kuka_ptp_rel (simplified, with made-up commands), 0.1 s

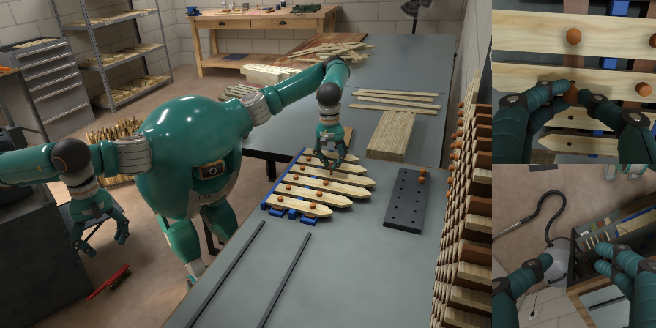R joints 129 123 -76 125 116 -104 -59, 333 -412 145, 0 0 -100, -4 100 0, 48, tips 0 -33 145, 12 32 147, -12 32 146. L joints 128 100 -81 130 -72 91 -98, 398 292 87, 3 3 -100, -91 -41 -4, 7, tips 0 12 144, 12 -12 146, -12 -12 146. Torso joints 351. Base. Camera 1058 -492 691, -71 49 -50, 61 79 -9

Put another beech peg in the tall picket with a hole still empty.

R: GRIP(47.7)
L: PTP_REL {A1 -0.79, A2 -0.06, A3 -0.29, A4 0.33, A5 -0.78, A6 -0.82, A7 0.14}
L: GRIP(0.0)
